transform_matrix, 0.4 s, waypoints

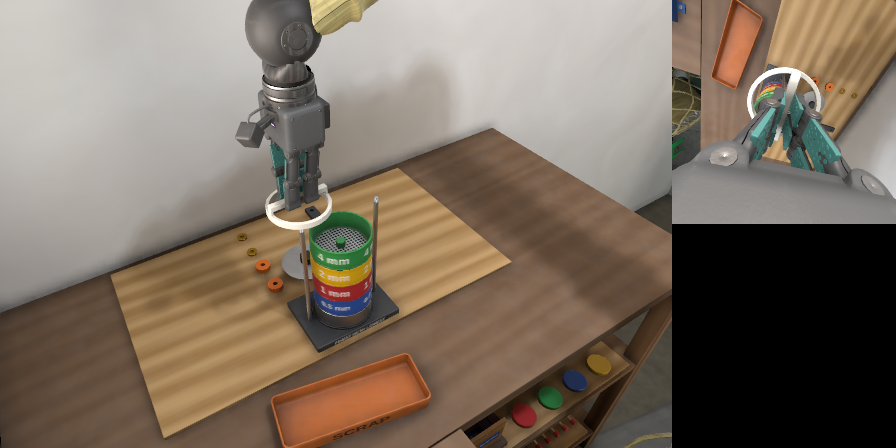R 722 -202 317, 1 0 -100, 69 -73 0, 9. Base. Camera 552 348 748, 16 -74 -65, -98 -18 -3
matrix: 0.726 0.688 0.008 0.722 0.688 -0.726 0.004 -0.202 0.009 0.003 -1.000 0.317; gripper: 0.009
base: 0.000 0.000 0.000

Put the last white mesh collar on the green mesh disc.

matrix: 0.720 0.694 0.004 0.673 0.694 -0.720 -0.004 -0.246 0.000 0.006 -1.000 0.300; gripper: 0.000
